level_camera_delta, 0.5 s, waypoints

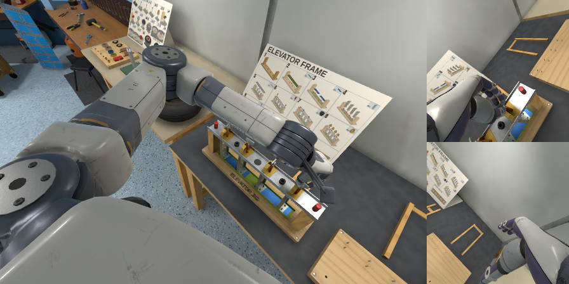R 580 148 -54, 0 100 0, 56 0 83, 96, tips 15 -12 123, 21 106 124, 4 106 125, -13 107 122, -28 104 102. L 253 478 229, 1 100 -2, -96 0 -29, 10, tips 15 -35 125, 24 -61 125, 6 -59 126, -10 -40 66, -21 -40 59. Base. Camera 705, 0 79 62, 100 0 0

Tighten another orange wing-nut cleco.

R500500500 L499502501501574501490t502475490i498513495m499513493r500500495l501500497 B500500500
